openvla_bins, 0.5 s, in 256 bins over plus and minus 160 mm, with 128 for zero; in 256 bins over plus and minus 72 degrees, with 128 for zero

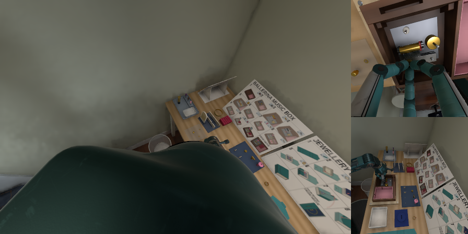R 205 217 767, -1 48 88, -31 83 -46, 4, tips 0 -11 153, 9 5 153, -9 5 153. Base. Camera 1607, 0 -48 -88

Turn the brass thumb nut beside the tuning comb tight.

128 128 128 128 83 45 9 128 128 128 128 128 128 128 129 128 128 128 128
